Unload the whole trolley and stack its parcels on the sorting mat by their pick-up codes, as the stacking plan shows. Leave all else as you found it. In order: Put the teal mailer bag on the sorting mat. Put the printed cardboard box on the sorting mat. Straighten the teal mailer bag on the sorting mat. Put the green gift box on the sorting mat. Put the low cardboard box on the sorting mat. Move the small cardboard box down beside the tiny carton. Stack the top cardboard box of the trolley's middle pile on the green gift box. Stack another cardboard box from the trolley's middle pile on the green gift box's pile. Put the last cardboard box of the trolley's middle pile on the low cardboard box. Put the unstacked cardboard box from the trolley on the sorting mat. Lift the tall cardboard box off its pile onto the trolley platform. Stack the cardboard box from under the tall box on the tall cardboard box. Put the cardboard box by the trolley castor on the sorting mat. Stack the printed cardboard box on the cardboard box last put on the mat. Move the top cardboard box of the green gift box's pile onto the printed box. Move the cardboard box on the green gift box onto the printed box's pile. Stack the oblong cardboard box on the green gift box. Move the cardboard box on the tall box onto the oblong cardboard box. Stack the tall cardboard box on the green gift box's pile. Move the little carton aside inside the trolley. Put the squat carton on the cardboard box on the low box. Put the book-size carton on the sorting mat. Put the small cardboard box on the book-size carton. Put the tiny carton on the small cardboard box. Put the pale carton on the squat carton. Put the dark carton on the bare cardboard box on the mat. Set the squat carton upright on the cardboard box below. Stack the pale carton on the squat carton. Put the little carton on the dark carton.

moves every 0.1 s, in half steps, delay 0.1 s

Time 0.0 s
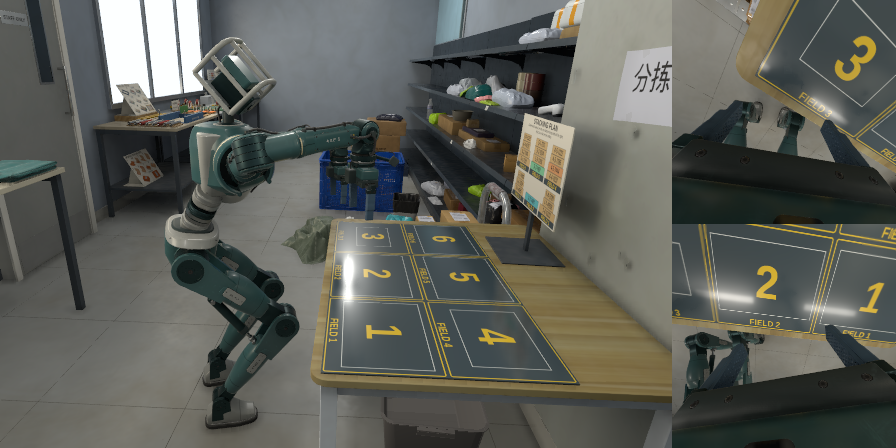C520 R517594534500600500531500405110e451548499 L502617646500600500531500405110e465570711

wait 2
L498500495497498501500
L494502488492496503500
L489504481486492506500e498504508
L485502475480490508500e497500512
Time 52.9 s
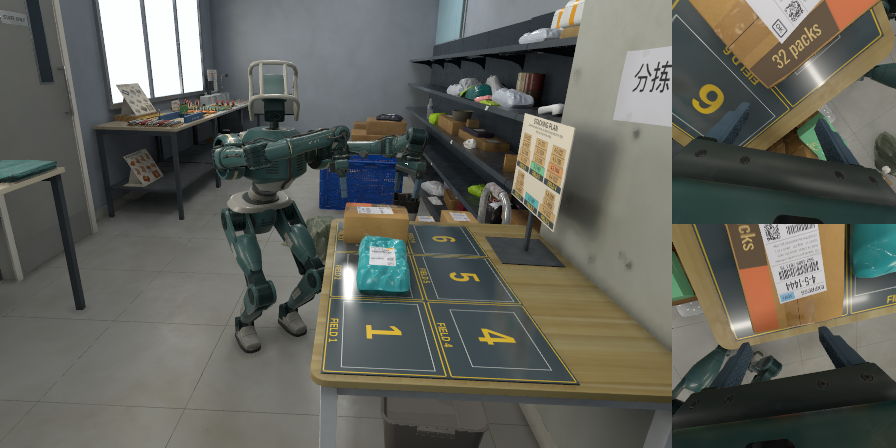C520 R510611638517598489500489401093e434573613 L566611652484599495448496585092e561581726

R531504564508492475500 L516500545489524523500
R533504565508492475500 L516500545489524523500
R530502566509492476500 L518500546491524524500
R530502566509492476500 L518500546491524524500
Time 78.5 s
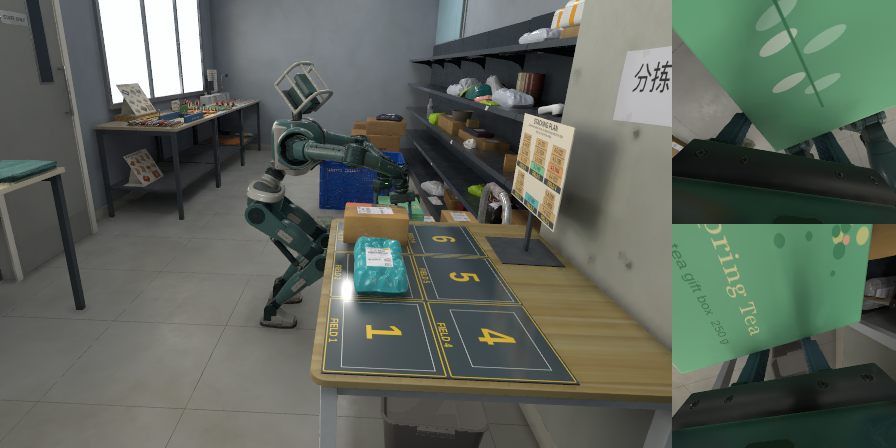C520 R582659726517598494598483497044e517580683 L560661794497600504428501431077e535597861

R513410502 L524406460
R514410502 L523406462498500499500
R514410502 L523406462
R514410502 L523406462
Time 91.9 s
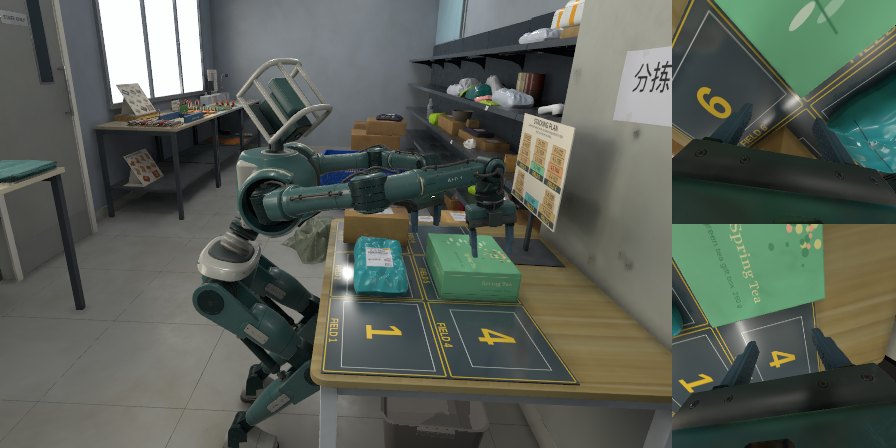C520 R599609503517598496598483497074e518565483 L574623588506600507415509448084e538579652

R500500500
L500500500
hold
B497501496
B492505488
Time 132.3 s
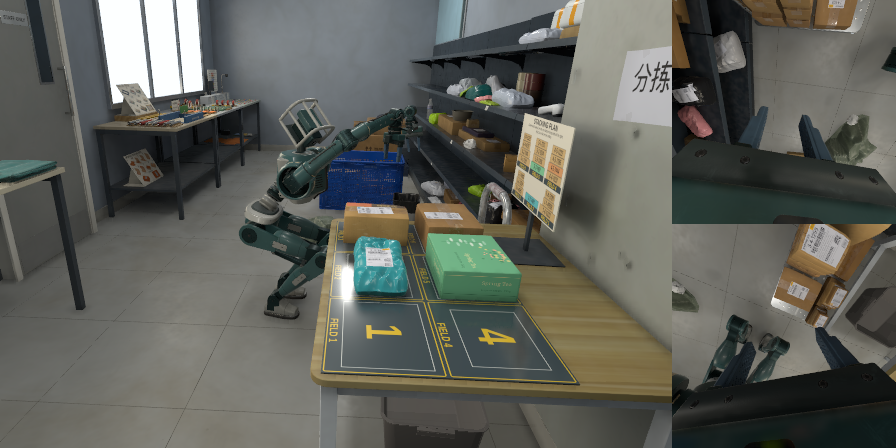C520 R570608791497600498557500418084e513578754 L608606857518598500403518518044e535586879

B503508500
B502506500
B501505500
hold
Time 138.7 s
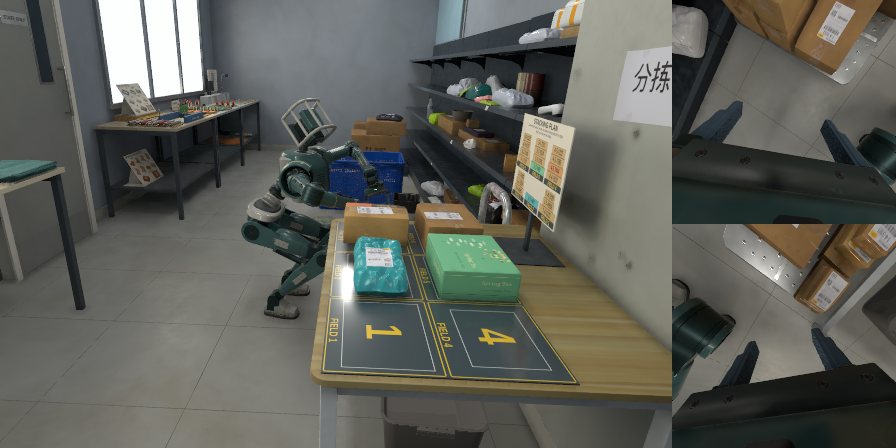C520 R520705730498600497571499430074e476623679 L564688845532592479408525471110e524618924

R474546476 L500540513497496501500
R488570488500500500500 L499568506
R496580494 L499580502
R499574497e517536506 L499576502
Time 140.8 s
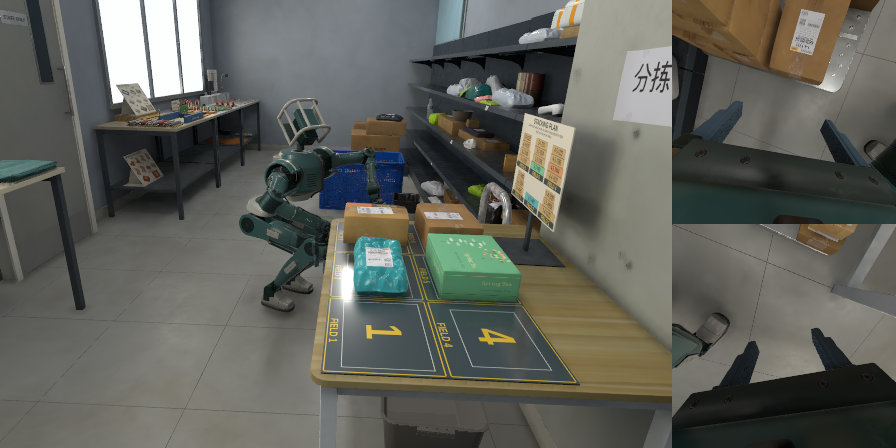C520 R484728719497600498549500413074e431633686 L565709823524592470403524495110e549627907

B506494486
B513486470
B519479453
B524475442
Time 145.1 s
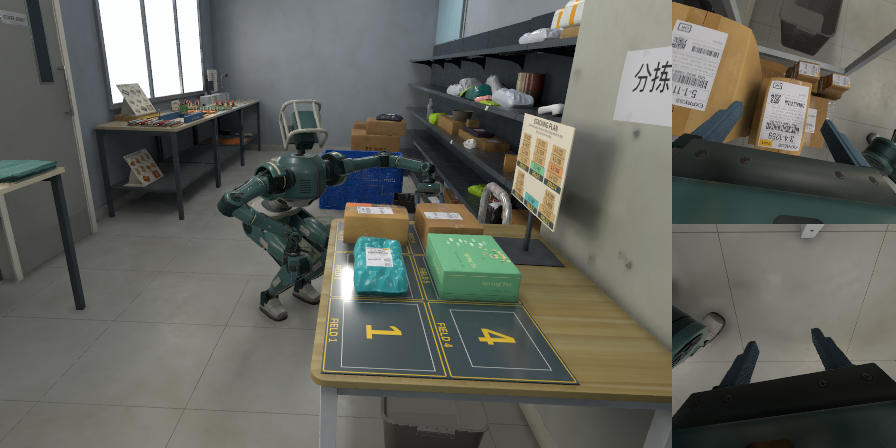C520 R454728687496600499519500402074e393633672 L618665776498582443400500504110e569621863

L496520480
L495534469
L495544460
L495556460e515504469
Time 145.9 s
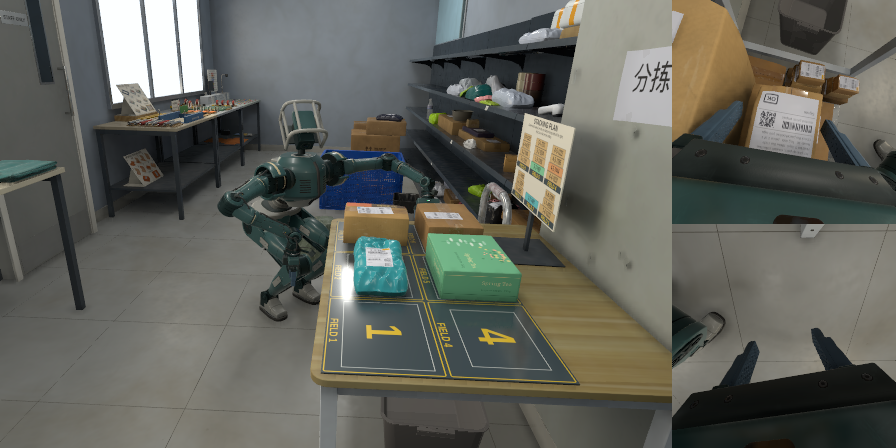C520 R454728687496600499519500402074e393633672 L617684764498582443400500504110e573624854

L500534500
L500520500
L500510500
hold
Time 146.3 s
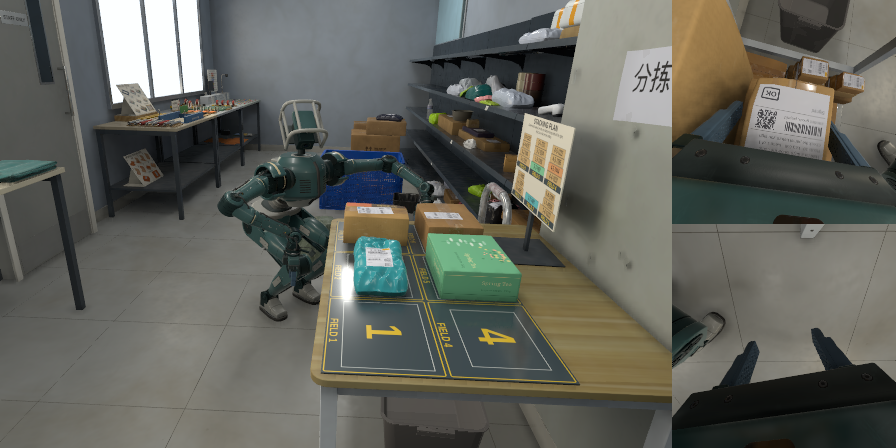C520 R454728687496600499519500402074e393633672 L617689764498582443400500503110e573625853

L500502500
hold
hold
L500500500500500500493
hold
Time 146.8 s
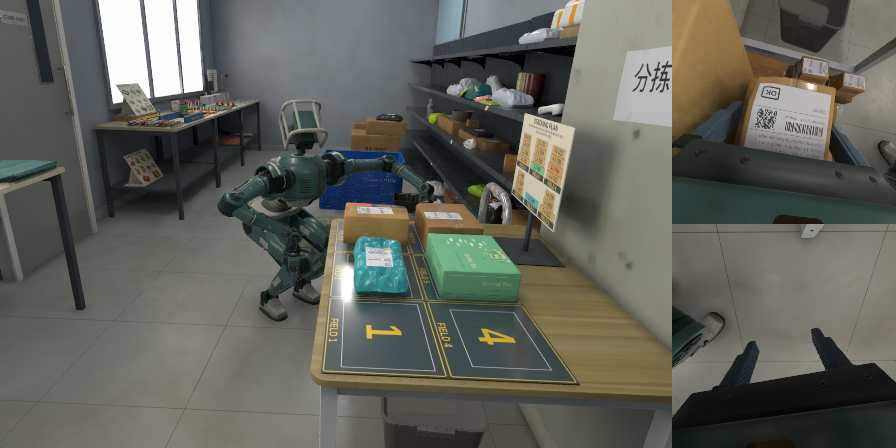C520 R454728687496600499519500402074e393633672 L617690764498582443400500503109e573625853

L500500500500500500493
hold
L500500500500500500493
hold
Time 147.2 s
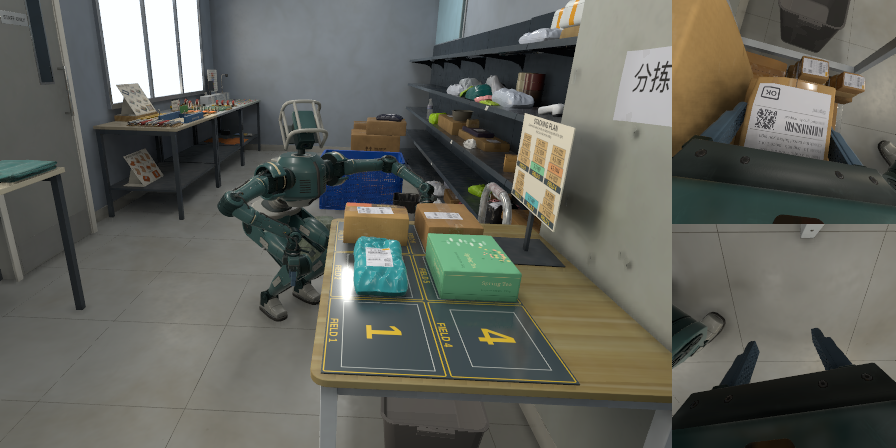C520 R454728687496600499519500402074e393633672 L617690764498582443400500503090e573625853

L500500500500500500493
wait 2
L500500500500500500493
L500496500
L500488500
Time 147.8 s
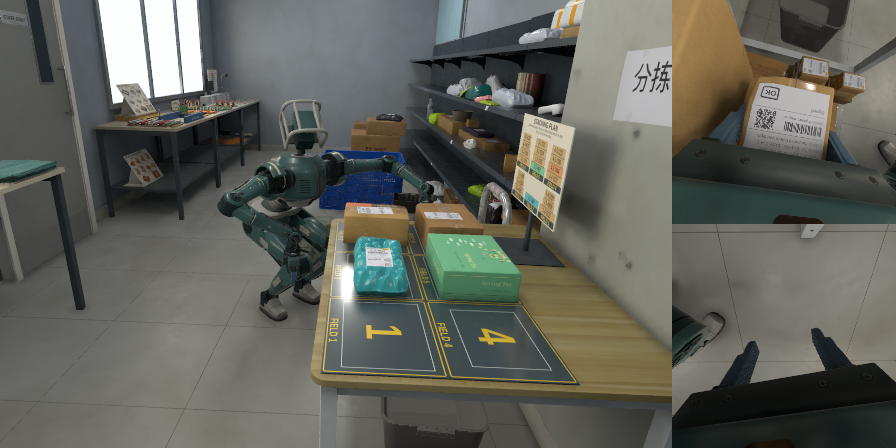C520 R454728687496600499519500402074e393633672 L617690764498582443400500503087e573625853

L496478498500498500500
L493472492500494500500
L484472483500488500500
L473480474500480500500
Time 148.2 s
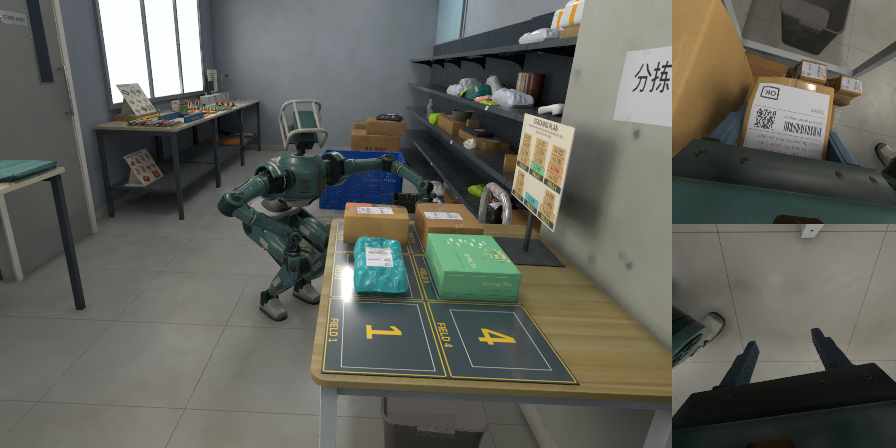C520 R454728687496600499519500402074e393633672 L615685762501582443400500499087e573624854

L464492465500472500500
L454506458498466499500e502480492
L447514452500464500500e506478478
L446516452500462500500e510488465
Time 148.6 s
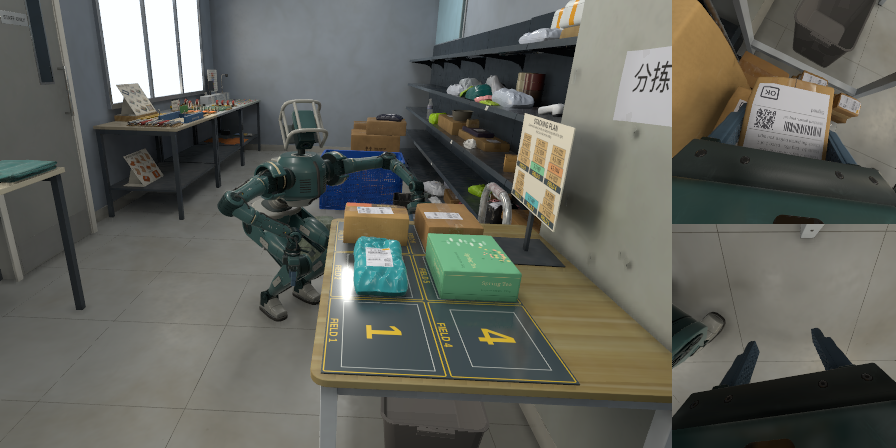C520 R454727687496600499519499402074e394633672 L605685754515582445403500475087e573620852

L446518452500460500500e513498455
L447518454499460502500
L447518452497462501500
L447518452498462499500
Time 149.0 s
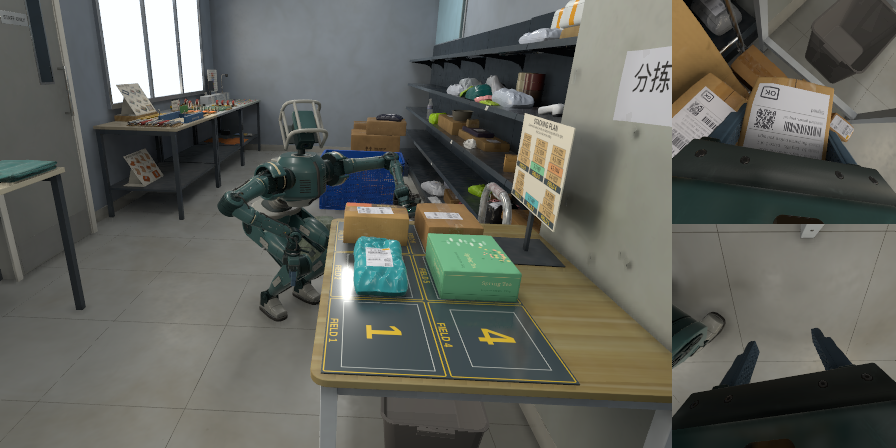C520 R454728687496600499519500402074e393633672 L595689745528582450413500451087e575619845

L448516455500462500500
L447516454499460502500e506506414
L446518456497460501500e499508404
L444520455500462500500
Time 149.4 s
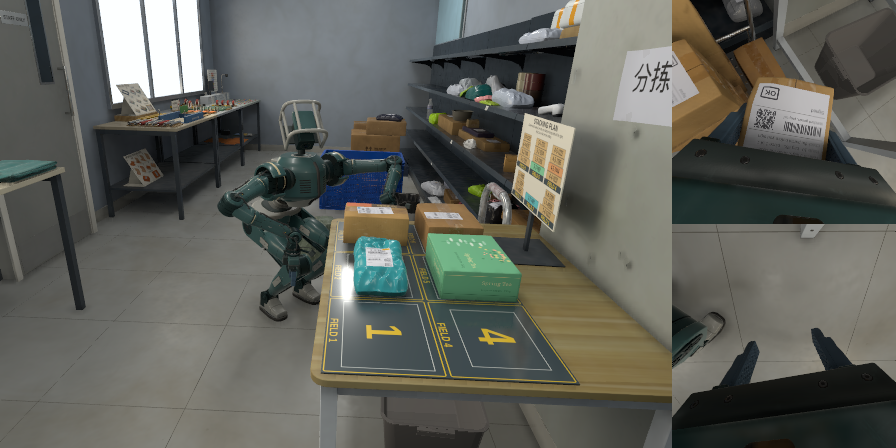C520 R454728687496600499519500402074e393633672 L582694734543582462433500426087e577622822

L444518455500462500500
L445518458500462500500
L445520458499462502500
L446520456499462502500e464522400
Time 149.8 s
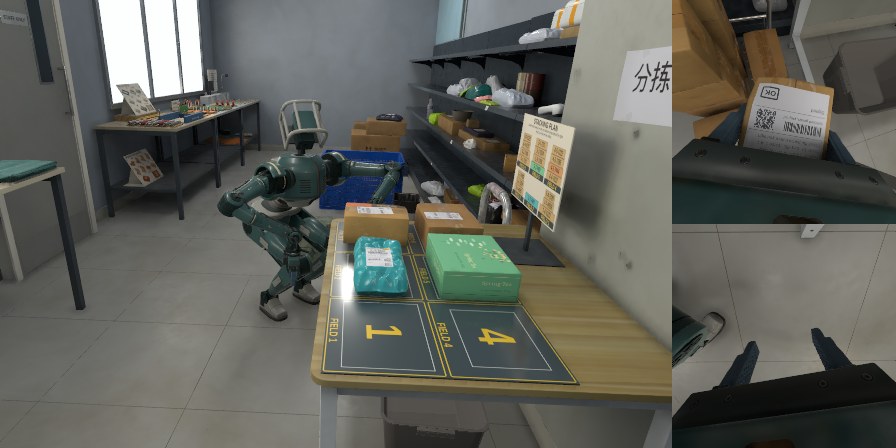C520 R454728687496600499519500402074e393633672 L570698724552582476457500409087e573627800

L445518458500462500500e454520402
L442518459500462500500
L444522460500464500500
L449524462498468499500
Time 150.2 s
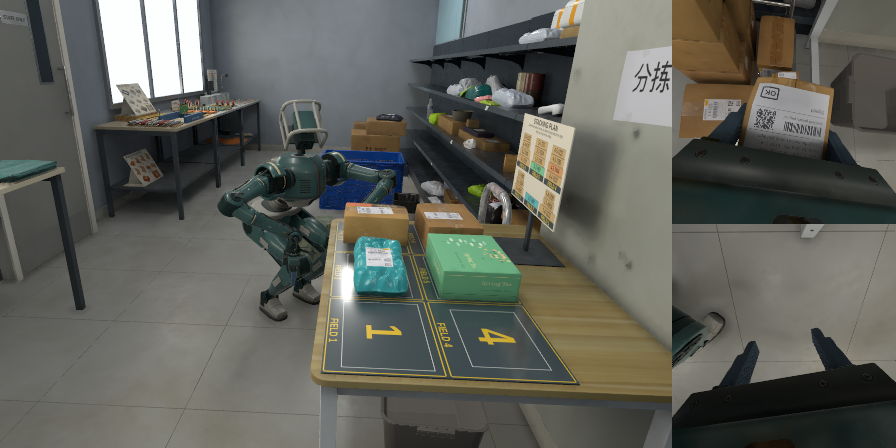C520 R454728687496600499519500402074e393633672 L559702716557582490482500402087e565631785

L457534470500474500500
L468546478499480502500
L482558487499488502500e467538475
L492568494e476536486
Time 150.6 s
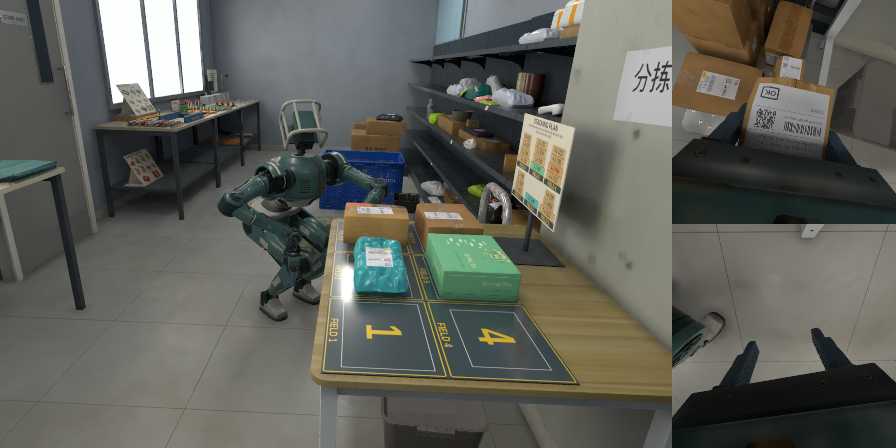C520 R454727687496600499519500402074e393633672 L551713710557582501501500400087e552641771

L498574499498500499500e479542492
L499576502e478544494
L500574500e478542496
L500568500e475540492
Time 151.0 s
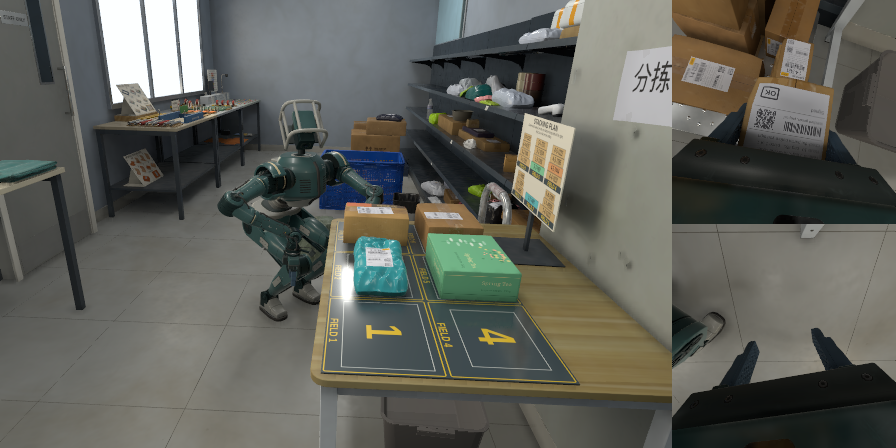C520 R454728687496600499519500402074e394633672 L550729710558582501502500400087e547651770

L499562502
L497552501
L500540500
L500530500
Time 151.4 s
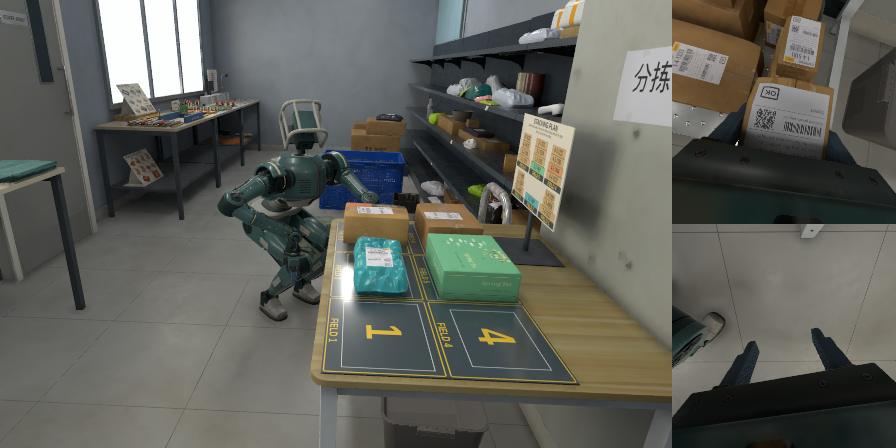C520 R454728687496600499519500402074e393633672 L550740710558582501502500400087e543657770

L498520499
L500512500
L500508500
hold
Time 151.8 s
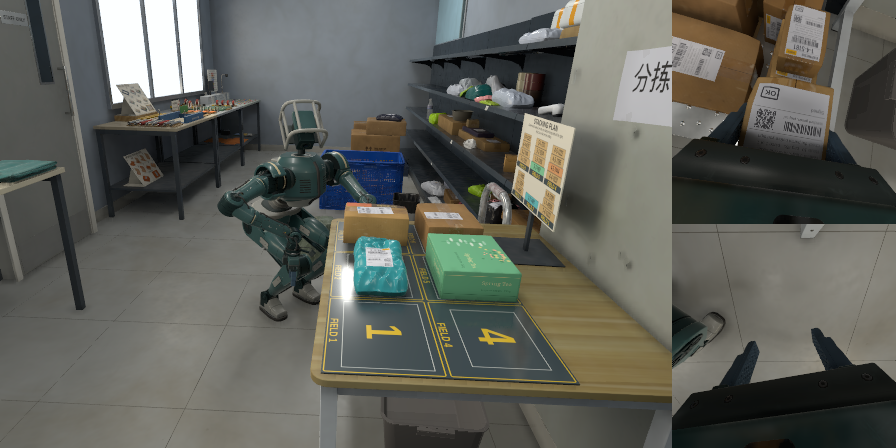C520 R454728687496600499519500402074e393633672 L551744710557582500502499400087e541660769

hold
L500500500
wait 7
R500500500500500500493 L500500500500500500523
hold
R500500500500500500493
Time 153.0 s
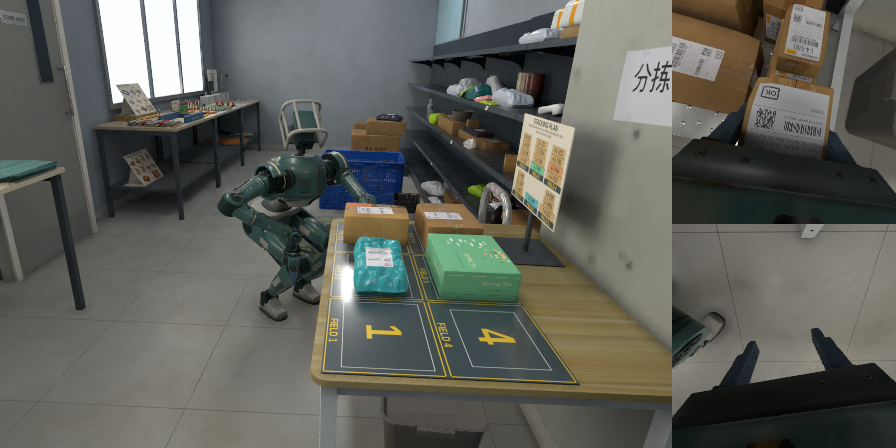C520 R454728687496600499519500402070e393633672 L551744709557582501502500400087e541660769

R500500500500500500493
R500500500500500500494
hold
hold
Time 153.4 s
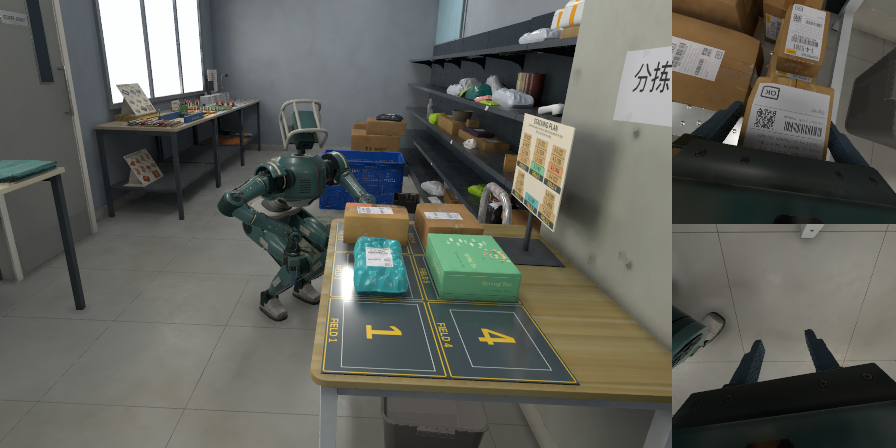C520 R454728687496600499519500402057e393633672 L551744709557582501502500400110e541660769

R500492500 L500492500
R500478500 L499480502
R502462501 L499462502
R504450502 L499446502503502499500
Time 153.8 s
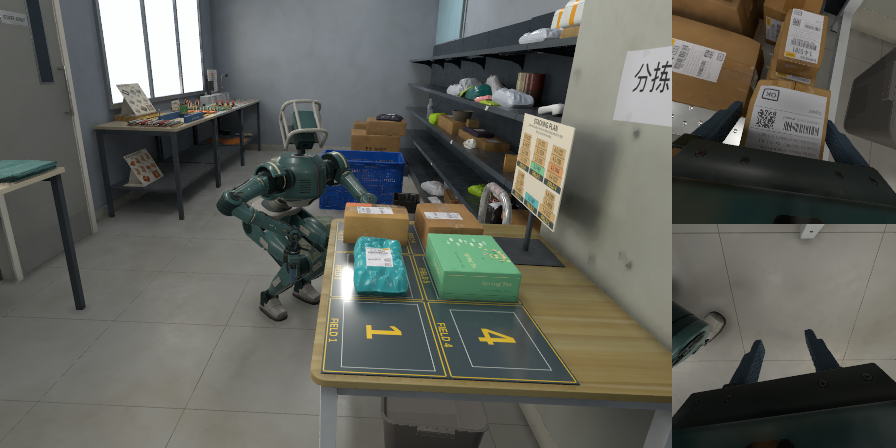C520 R454724687497600499519500402057e392632673 L550741710557582501502500400110e542659770

R508446502500498500500 L495434502506508501500
R513450502500496500500 L489430504508514502500e530452503
R519462502500494500500 L486434506510520503500e528450502
R526476501500494500500 L482442509514526502500
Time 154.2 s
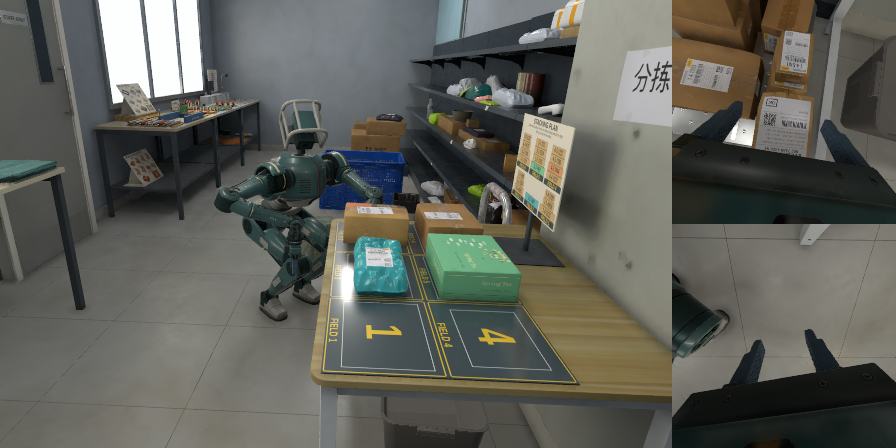C520 R457712688497600499521499402057e390629673 L548725711557582499491505401110e550648771

R529486500500492500500 L480446510517530502500
R529488500500492500500 L480448510516530503500
R529488500500494500500 L480448510516528503500
R530488503500494500500 L480448510514528502500
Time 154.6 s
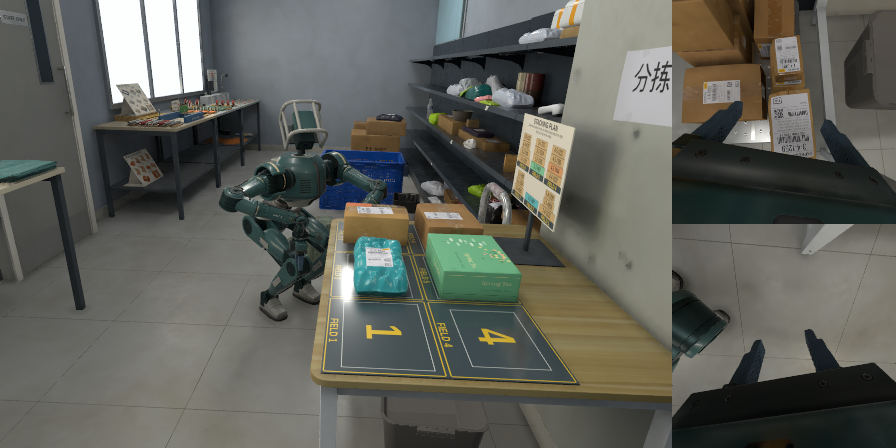C520 R464709688497600499527499404057e397628671 L544713713555584496469516406110e554640772

R528488502500492500500 L477448511514530502500e510456503
R529488500500492500500 L479446512517530502500
R529488500500494500500 L480448510517530502500
R530488503500494500500 L480448510516530503500
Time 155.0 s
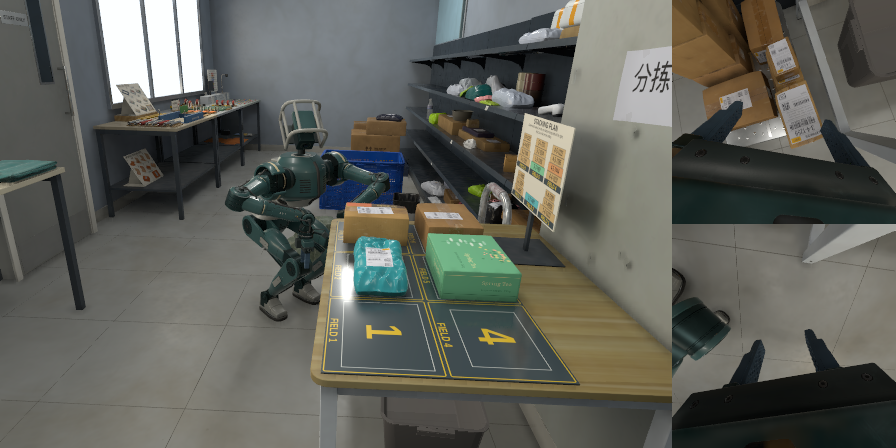C520 R469707688497600498531499405057e401627670 L539703716553585494450525417110e556632773

R528488502500494500500e529486494 L480452510514528502500
R524490501500494500500 L482456509513524502500
R520492501500494500500 L488464507510520503500
R513494500 L490476506508514502500
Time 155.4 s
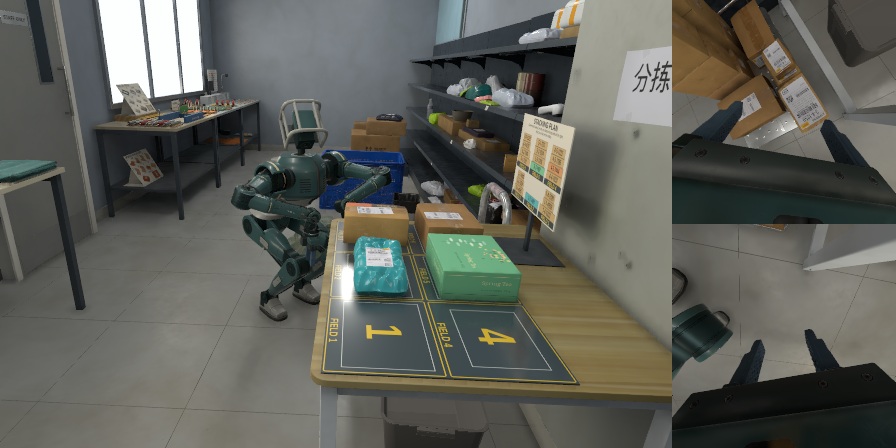C520 R475704689497600498536500407057e409625668 L535692718549587492433532433110e557624775

R509496500500498500500 L494486504506508501500
hold
hold
hold
hold
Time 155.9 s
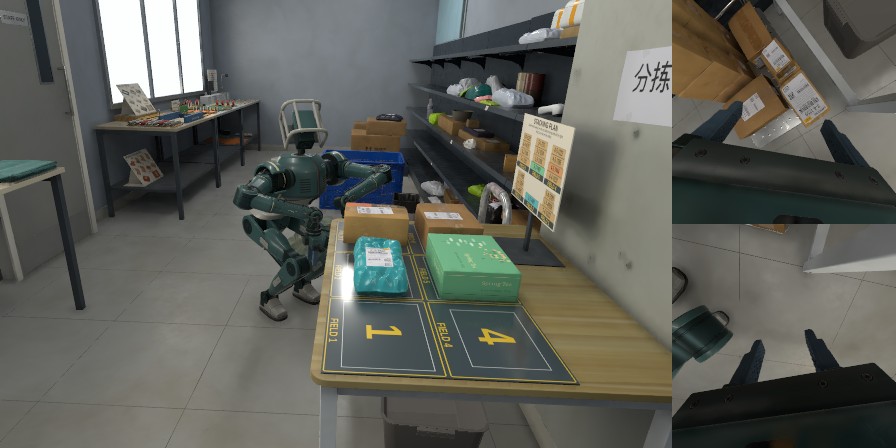C520 R476704689497600498537500407057e410624668 L534690719549587493430534437110e557623775

hold
L499500497
hold
L501500498
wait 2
B499501500
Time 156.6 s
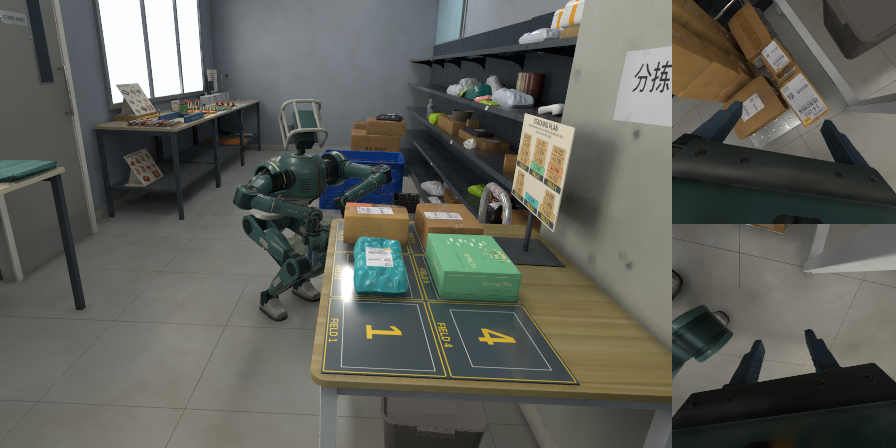C520 R476704689497600498537500407057e410624668 L534690718549587493430534437110e557623775

B493504500
B481510500
B468517500
B458522501
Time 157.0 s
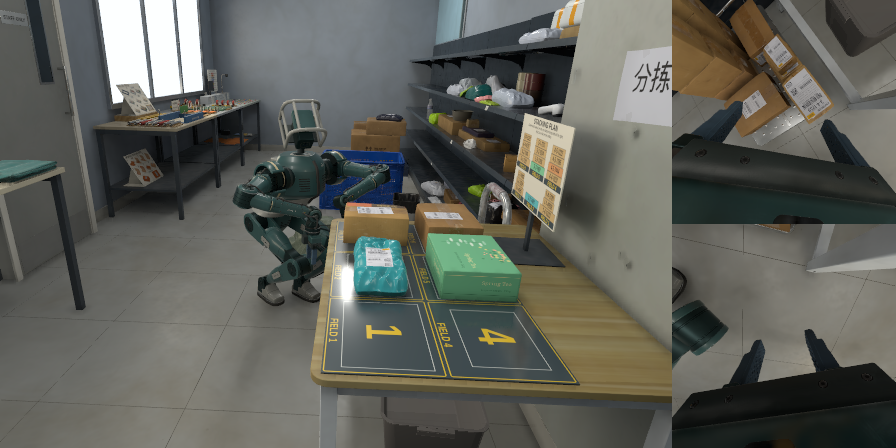C520 R474704697497600499537500407057e407624676 L532691726549587493431534437110e555623783

B452526501
B448528500
B448528500
B452526501
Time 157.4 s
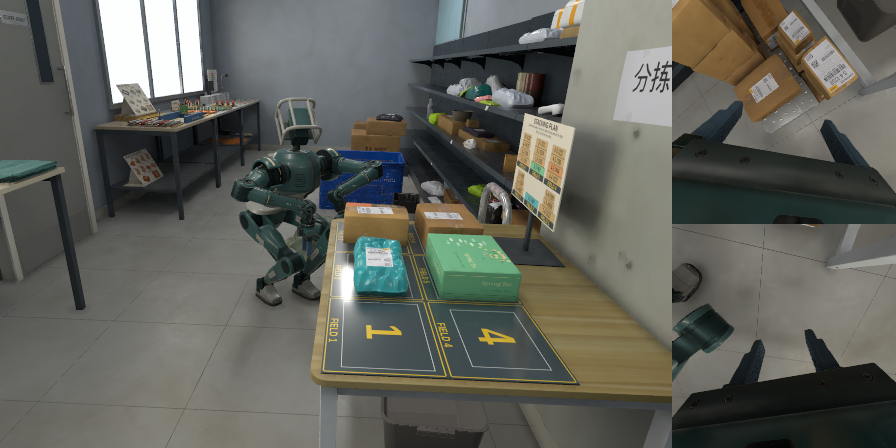C520 R467704718497600498537500407057e402624694 L525690747549587493431534436110e549623801

B457523501
B466518500
B477513500
B490506500
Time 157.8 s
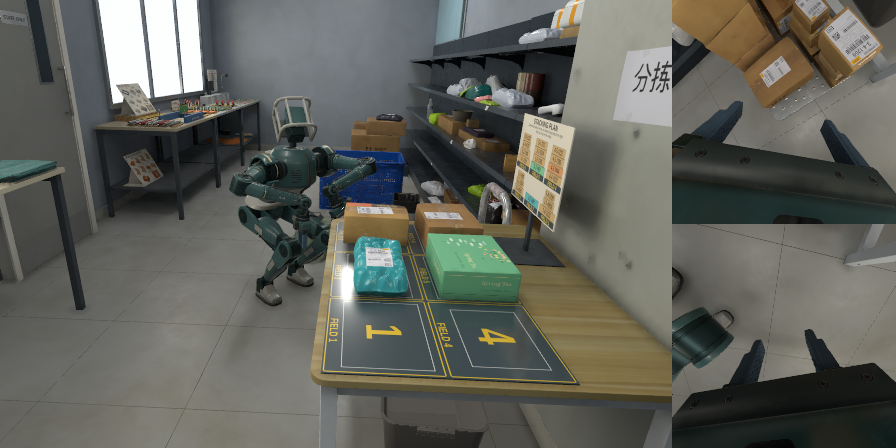C520 R461704738497600498537499407057e395624717 L519690767549587493431534436110e542623824

B500503501
B504504502
B506509504
B507515506
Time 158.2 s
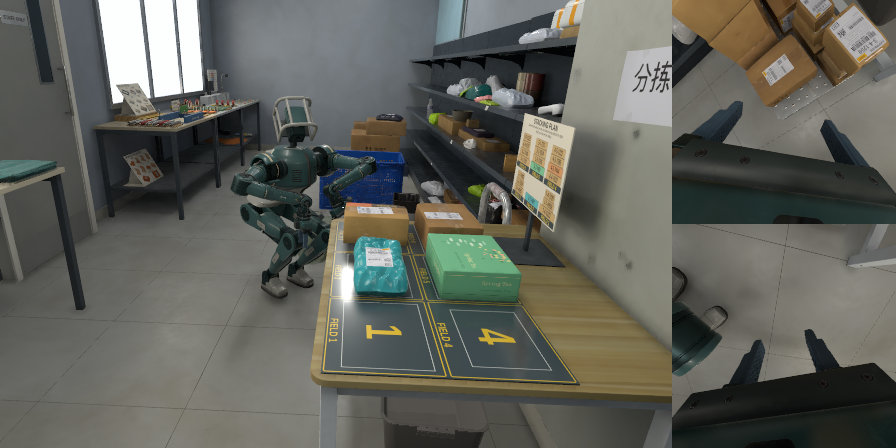C520 R463704739497600498538500407057e396624718 L521690768549587493431534436110e543623825

B509519509
B511523510
B513526511
B515530513
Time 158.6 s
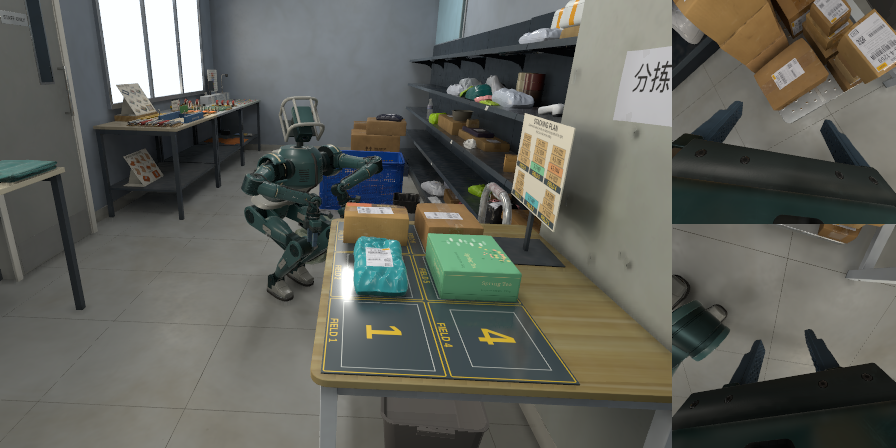C520 R477704743497600498540500409057e412624720 L534690775549587495433534434110e555623832

B516532515
B517534516
B518536516
B518537516
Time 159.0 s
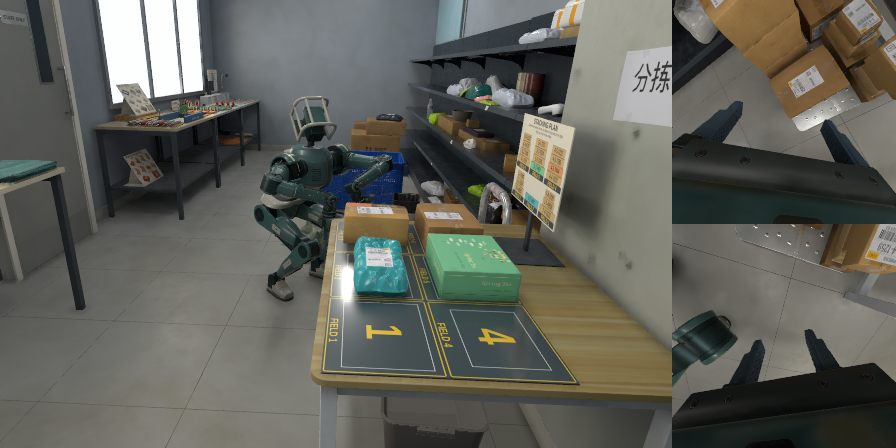C520 R495704750497600498544500410057e428624724 L551690784549587497436534431110e567623841

B519538516
B519538517
B519537517
B518535516
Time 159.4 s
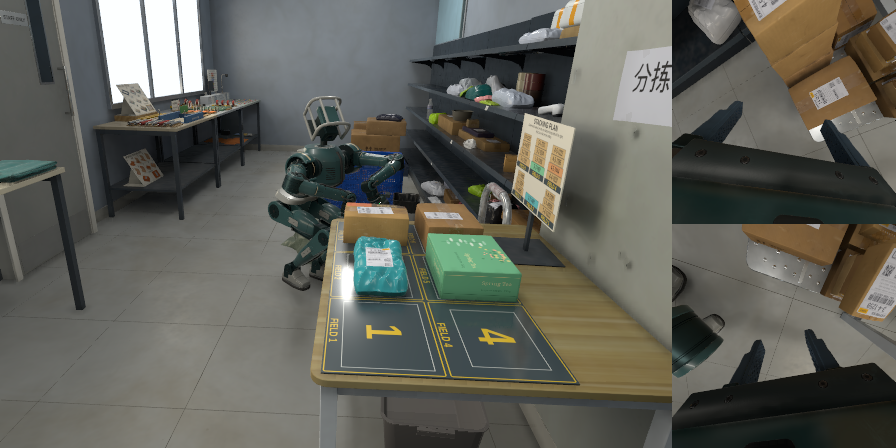C520 R520704761497600498549500413057e457624731 L574690798549587500440534428110e588623857

B517534515
B516532514
B515530513
B513526512
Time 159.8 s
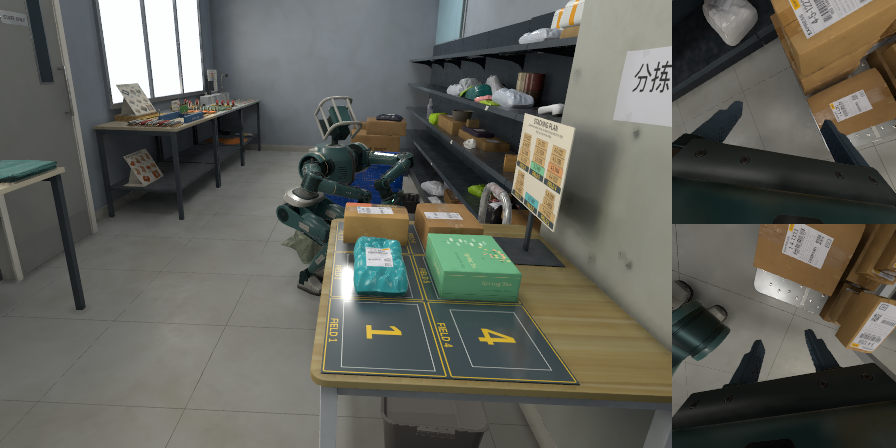C520 R537704769497600498553500415057e472624736 L589690808549587501443534425110e599623866

B511522510
B510519508
B508515507
B506511505
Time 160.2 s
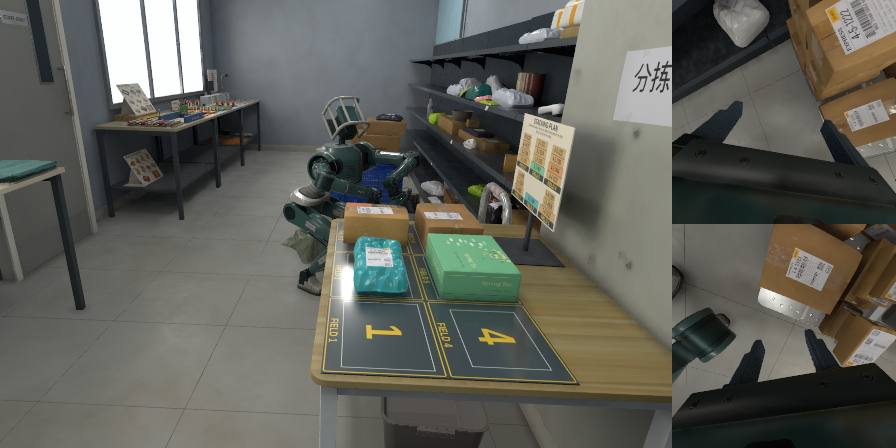C520 R550704776497600498555500417057e489624742 L601690817549587503445534423110e611623877

hold
B501502501
hold
hold
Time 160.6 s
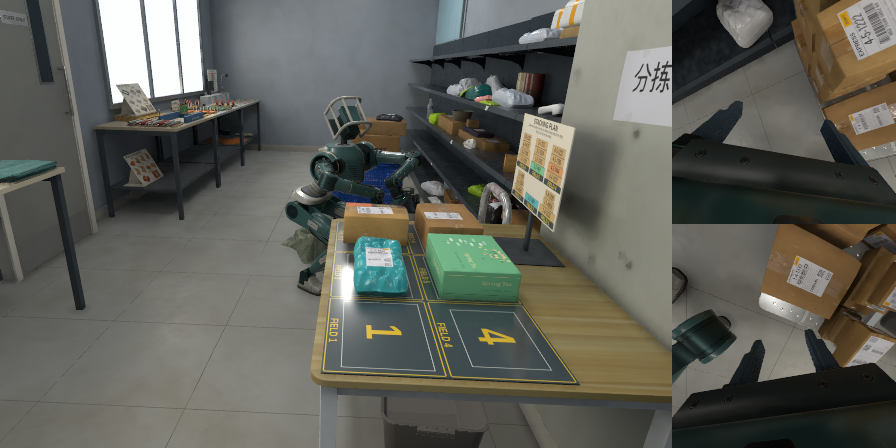C520 R552704777497600498556500417057e491624743 L602690818549587503446534423110e612623878

hold
R510496494 L504498495502504501493
R522490486500498500500 L509496491505510503500
R540482477500496500500 L516492485509518504500
